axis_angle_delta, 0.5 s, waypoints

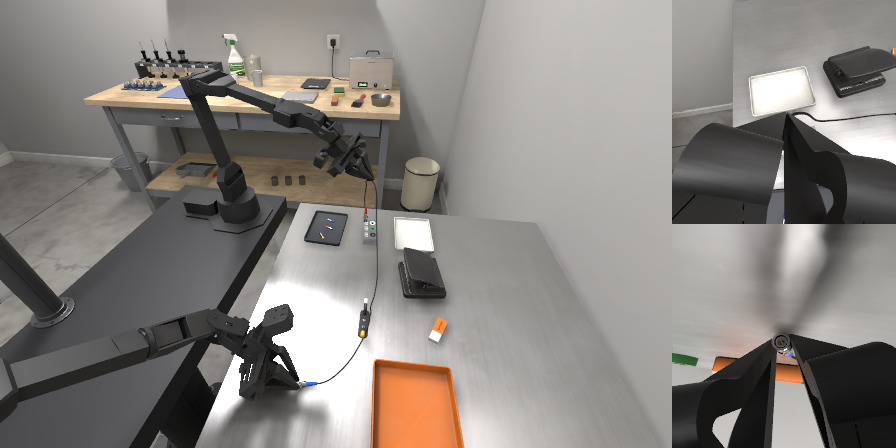R 433 -42 867, 71 -1 -70, -28 92 -29, 13. L 498 447 1045, 70 0 -71, -26 -93 -25, 1. Camera 576 -293 1478, -18 76 -63, 98 22 -1

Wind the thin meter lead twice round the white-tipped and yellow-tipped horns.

right position: 0.0 0.0 0.0; gripper: 0.3
left position: -8.1 -8.8 -0.1; rotation: -0.23 -0.01 -0.97 11.7; gripper: 0.0
